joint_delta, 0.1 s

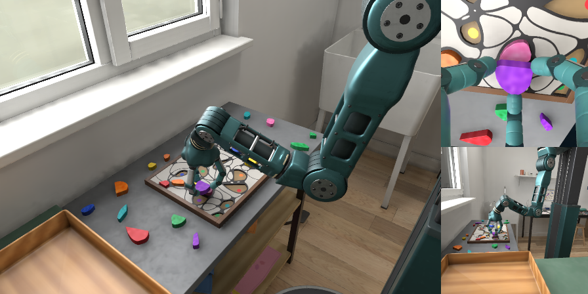R joints -19 3 113 -25 -83 -144, 432 72 838, 0 0 -100, -93 36 0, 42, tips 0 -30 152, 25 14 152, -25 15 152. Torso joints 692. Base. Camera -17 576 1447, 49 -65 -58, -80 -60 -1

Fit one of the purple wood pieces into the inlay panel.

R479498484502516511485t500503499i496498499m504498499 B500500500
